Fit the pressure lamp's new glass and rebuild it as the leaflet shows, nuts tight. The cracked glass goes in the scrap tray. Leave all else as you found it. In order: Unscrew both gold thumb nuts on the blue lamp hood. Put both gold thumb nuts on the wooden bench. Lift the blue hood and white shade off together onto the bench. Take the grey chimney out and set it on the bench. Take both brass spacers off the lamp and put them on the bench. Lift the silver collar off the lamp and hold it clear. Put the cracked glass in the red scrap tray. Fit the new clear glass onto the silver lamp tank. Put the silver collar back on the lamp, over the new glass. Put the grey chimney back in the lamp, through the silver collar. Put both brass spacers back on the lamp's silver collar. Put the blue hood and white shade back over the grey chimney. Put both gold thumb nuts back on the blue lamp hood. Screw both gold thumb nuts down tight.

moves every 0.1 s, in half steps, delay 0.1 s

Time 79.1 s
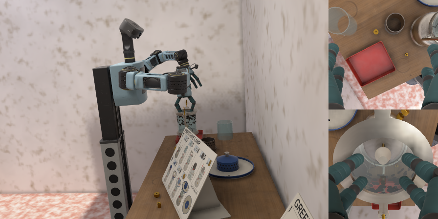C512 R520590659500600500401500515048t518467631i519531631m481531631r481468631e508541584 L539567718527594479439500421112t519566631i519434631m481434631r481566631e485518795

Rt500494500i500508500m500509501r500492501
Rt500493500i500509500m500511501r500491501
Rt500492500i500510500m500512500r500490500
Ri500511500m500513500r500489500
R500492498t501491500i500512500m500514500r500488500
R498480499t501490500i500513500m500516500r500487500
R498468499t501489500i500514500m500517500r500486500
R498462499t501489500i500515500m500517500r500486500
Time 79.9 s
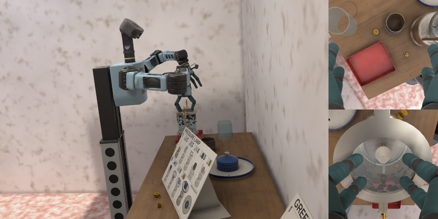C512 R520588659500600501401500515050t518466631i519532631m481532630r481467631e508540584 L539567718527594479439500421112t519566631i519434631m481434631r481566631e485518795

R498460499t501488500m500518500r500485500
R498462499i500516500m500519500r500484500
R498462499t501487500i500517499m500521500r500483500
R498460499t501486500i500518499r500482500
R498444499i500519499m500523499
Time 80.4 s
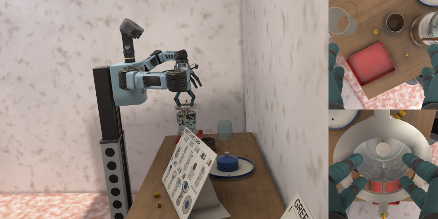C512 R520580659500600501401500515050t518466631i519532631m481531631r481467631e508537584 L539567718527594479439500421112t519566631i519434631m481434631r481566631e484518795

R498432499t501485500i500520499m500524499r500481499
R498442499i500521499m500525499r500480499
Rt501484500i500522499m500526498r500479499
Rt501483500i500523499m500527498r500478499
Ri500524499m500529498
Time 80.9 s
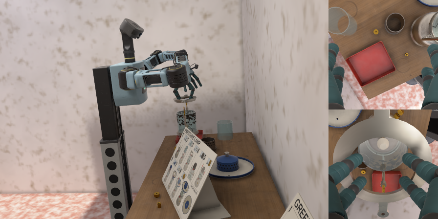C512 R520571659500600501401500515050t518466631i519532631m481531631r481467631e508532585 L539567718527594479439500421112t519566631i519434631m481434631r481566631e484518795

Rt501482500i500525499m500530498r500477499
Rt501481499i500526498m500531497r500476498
Ri500527498m500532497r500475498
Rt501480499r500474498
Rt501479499i500528498m500534496r500473498
Rt501479498i500529497r500472497
Rt501478498i500530497m500536495r500471497
Rt501477498i500531497m500537495r500470497
Ri500532496m500538494
Rt501476498m500539494r500469497
Rt501475497i500533495m500540493r500468496
Ri500534495m500541493r500467496
Rt501474497i500535495m500542492r500466495
R497494478i500536495r500465495e489488480
R496486433t502473497m500544492e461472442
R494476390t502472496i500537494m500545491r500464494 L491500482
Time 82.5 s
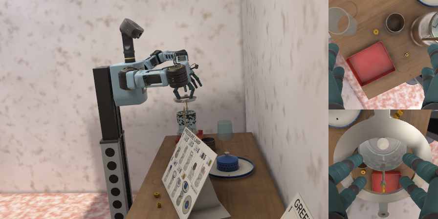C512 R520571658500600500401500515050t518466631i519533631m481532631r481467631e507531582 L539567719527594479439500421112t519566631i519434631m481434631r481566631e485517795

R491472362i500538493r500463494 L478500446
R489470354t502471496i500539493m500546490r500462494 L470496411e554454452
R490474352t502470496i500540493m500547489r500461493 L463498390e566440434
R492480352i500541493m500548489r500460493 L462500386
R492484352t502469496 L460500386
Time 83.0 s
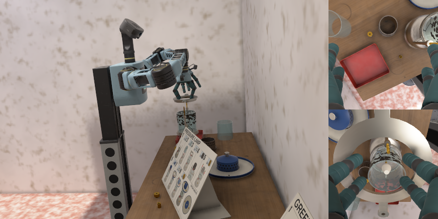C512 R519566627500600502401500515051t518466631i519533631m481532631r481467631e486530561 L534567703527594480439500420112t519566631i519434631m481434631r481566631e494509786

R490486352i500542492r500459492 L458500389
R491488354t502468496i500543492r500458492 L458498387
R490488352t502467495i500544491r500457491 L458500387e554458392
R490490352r500456491 L460500386e546460386
R492490374t502466495i500545491 L460500386e537466384
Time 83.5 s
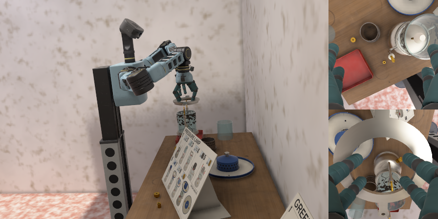C512 R518564600500600502401500515051t518466631i519533631m481532631r481467631e461531550 L527567682527594480439501420112t519566631i519434631m481434631r481566631e507500765

R493494419i500546490r500455490 L460500388e531474383
Rr500454490 L463510402e525486393
R498496490t503465495 L472534429e522500414
Ri500547489r500453489 L481556457e520512439
R499496504498500500500 L491566482e517520461
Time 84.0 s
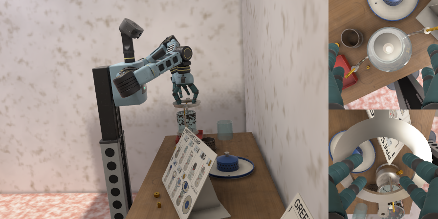C512 R517563586500600501401500515051t518466631i519532631m481532631r481467631e455532549 L520570661527594480439501420112t519566631i519434631m481434631r481566631e512497744

L495558495
L496536501
Ri500548489
R496498501
hold
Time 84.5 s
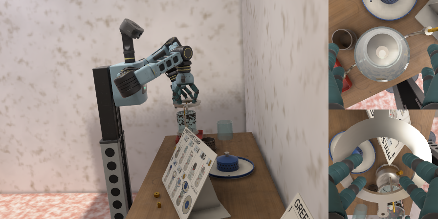C512 R517563587500600500401500515051t518465631i519532631m481531631r481467631e455532549 L519579659527594479439500421112t519566631i519434631m481434631r481566631e514499741

hold
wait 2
R499498504 L499500504
R499496506
hold
L499498504
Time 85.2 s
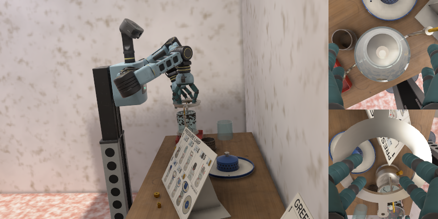C512 R517563587500600500401499515051t518465631i519532631m481531631r481467631e456532549 L520579660527594479439500421112t519566631i519434631m481434631r481566631e514499742

hold
hold
hold
hold
Rt504465495
Rt504465494
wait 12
L497522503
L497542503
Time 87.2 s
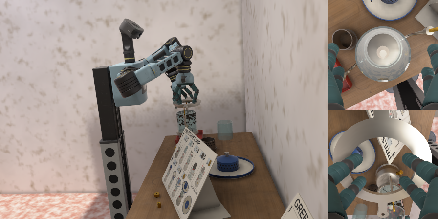C512 R517563587500600500401499515051t518465631i519532631m481531631r481467631e456532549 L520579660527594479439500421112t519566631i519434631m481434631r481566631e514499742

L497560503
L499562502
L499562502
L497558503
Rt505465494 L497546503
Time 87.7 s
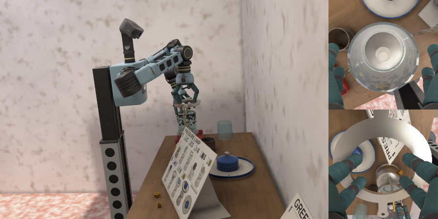C512 R517563587500600500401499515051t518465631i519532631m481531631r481467631e456532549 L520593660527594480439500421112t519566631i519434631m481434631r481566631e517505738

L497532503
L497518503
hold
hold
Lt500495500i500505500m500506500r500495500
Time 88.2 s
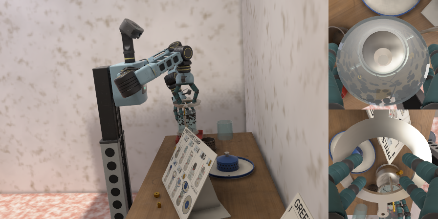C512 R517563587500600500401500515051t518465631i519532631m481531631r481467631e456532549 L520597660527594479439500421112t519566631i519434631m481434631r481566631e518507736

hold
Lt500501500i500500501m500505500r500495500
Li500499500m500505500r500496500
Lm500505500r500496500
Lm500502500r500496500
Lt500496501i500505502m500505501r500496501
Lt500490503i500515504m500515503r500486503
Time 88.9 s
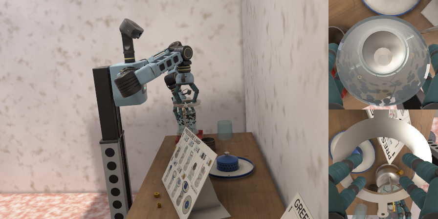C512 R517563587500600500401499515051t518465631i519532631m481531631r481467631e456532549 L520597660527594479439500421112t519565631i519435631m481442631r481559631e518507736

L499498502t500484504i500525505m500525503r500476503
Lt500483504i500527505m500528502r500472503
L499498502
L499484502i500524504
L499466502e491480506
L499438502r500474502e483466516
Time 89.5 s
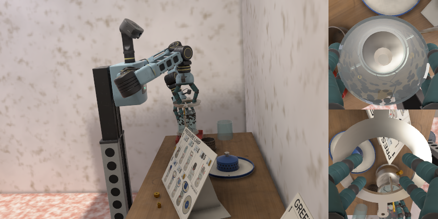C512 R518563587499600500401499515051t518465631i519532631m481531631r481467631e456532549 L520595660527594479439500421105t519561632i519439632m481444632r481557632e517506737

L499416502
L497398503
L497392503
L499392502
L498392500
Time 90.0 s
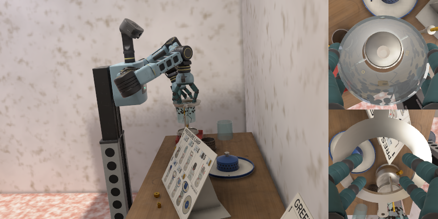C512 R517563587500600500401499515051t518465631i519532631m481531631r481467631e456532549 L520576660527594479439500421105t519561632i519440632m481444632r481557632e513498743

L498392500
L498392500
L499392502e477472514
L497398503e478474510
L497426503e483480506
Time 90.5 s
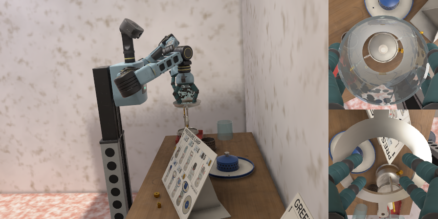C512 R517563587500600500401499515051t518465631i519532631m481531631r481467631e456532549 L520554660527594479439500421105t519561632i519440632m481444632r481557632e508492747

hold
hold
hold
hold
hold
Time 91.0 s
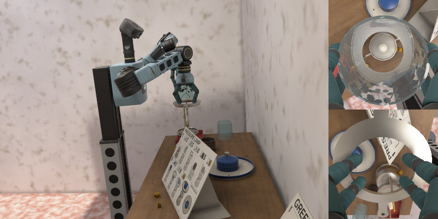C512 R518563587500600500401499515051t518465631i519532631m481531631r481467631e456532549 L520550660527594479439500421105t519561632i519440632m481444632r481557632e507491748

hold
hold
Rt506465494 Lt498486503i501522504m501527502r501473502
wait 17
L499496511
L502496549
L506498593500502500500
L509498628
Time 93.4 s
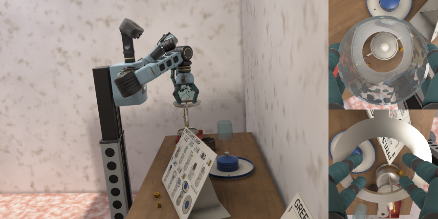C512 R517563586500600501401499515051t519465631i519532631m481531631r481467631e456532549 L521549668527594479439500421105t519561632i519440632m481444632r481557632e506492754

L511498644500504500500e459542636
L509498646e445550637
L511500646500502500500e433560630
L511500644502502500500e425570621
L510500642502502500500e418578611
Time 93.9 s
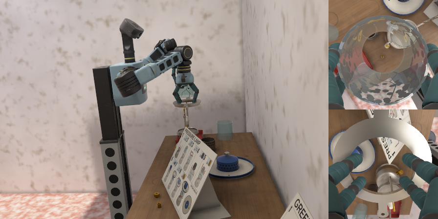C512 R517563587500600501401499515051t519465631i519532631m481531631r481467631e455532549 L523549695527594477437499422105t519561632i519440632m481444632r481557632e495504782

L509508638502504500500t499487503i501522504m501527502r501473502e414582595
L507522630i501522504m501527502r501473502
L508544615i501521504m501527502r501473502
L508566599502502501500i501521504m501527502r501473502
L518590582502504501500i501521504m501527502r501473502
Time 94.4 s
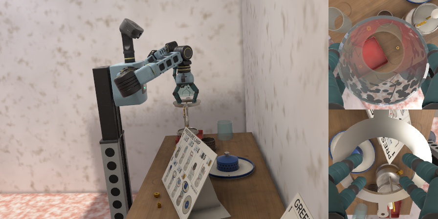C512 R517562587500600500401500515051t519465631i519532631m481531631r481467631e455532549 L526557722526593476435499424105t519561632i519439632m481444632r481557632e477521799

L525610570i501522504m501527502r501473502
L525622562500504500500i501521504m501527502r501473502
L517628560i501521504m501527502r501473502
L504630557i501521504m501527502r501473502
L491630556501502498500i501521504m501527502r501473502
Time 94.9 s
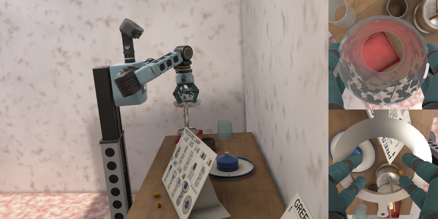C512 R518563587499600500401499515051t519465631i519532631m481531631r481467631e456532549 L531580733525593475433498425105t519561632i519439632m481444632r481557632e465534803

L479632550501504498500i501521504m501527502r501472502
L477632549i501521504m501527502r501473502e443530502
L481632548500504500500i501521504m501527502r501473502e463518501
L489628548i501521504m501527502r501473502e485508499
L494620541500502500500i501521504m501527502r501473502e510496500
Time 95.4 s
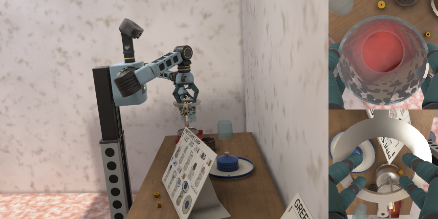C512 R517562587500600500401500515051t519465631i519532631m481531631r481467631e456532549 L528610744525593474432499427105t519561632i519439632m481444632r481557632e456539804

L497606530i501521504m501527502r501473502
L496570516i501521504m501527502r501473502
L496536507i501521504m501527502r501473502
Li501521504m501527502r501473502
Li501521504m501527502r501473502
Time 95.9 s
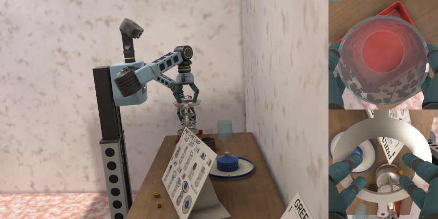C512 R518563587500600500401499515051t519465631i519532631m481531631r481467631e455532549 L528622747525593475431499427105t519561632i519439632m481444632r481557632e459538804

L498498500500502500500i501521504m501527502r501473502
Li501521504m501527502r501473502
Li501521504m501527502r501473502
Li501521504m501527502r501473502
Li501521504m501527502r501473502
